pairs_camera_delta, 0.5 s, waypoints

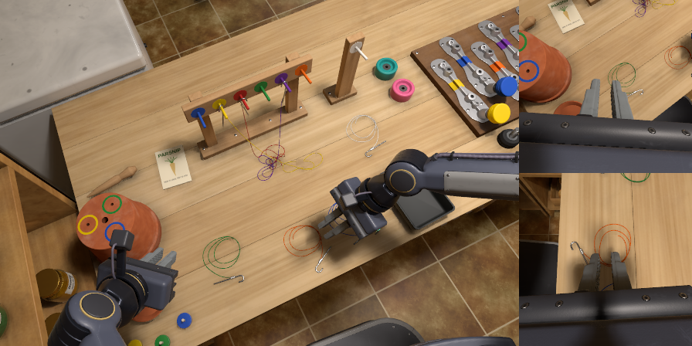R 145 120 816, -51 54 66, -47 -83 31, 15. L -170 150 683, 19 -18 96, 97 21 -15, 15. Camera 879, -6 -41 -91

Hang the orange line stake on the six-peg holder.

R: position x=+25 y=+28 z=+18 rotation rx=-2.8 ry=+1.7 rz=-9.4 | L: position x=+0 y=+0 z=+0
